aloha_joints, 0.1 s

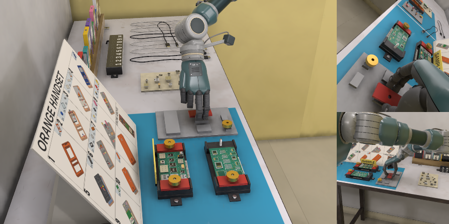R joints 68 57 -94 95 112 -48 -67, 475 -155 36, 1 0 -100, 2 100 0, 24, tips 15 27 124, 24 66 125, 6 67 125, -10 41 59, -21 41 54. Torso joints 707. Base. Camera 631 740 616, -7 -84 -54, -100 9 -2
[1.191, 0.991, -1.642, 1.658, 1.949, -0.835, -1.178, 0.26, 0.015, 0.027, 0.124, 0.024, 0.066, 0.125, 0.006, 0.067, 0.125, -0.010, 0.041, 0.059, -0.021, 0.041, 0.054, 0.707, 0.000, 0.000, 0.000]

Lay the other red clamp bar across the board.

[1.209, 1.000, -1.636, 1.677, 1.946, -0.851, -1.156, 0.10, 0.016, 0.033, 0.123, 0.024, 0.062, 0.125, 0.006, 0.064, 0.124, -0.010, 0.042, 0.058, -0.021, 0.040, 0.054, 0.707, 0.000, 0.000, 0.000]
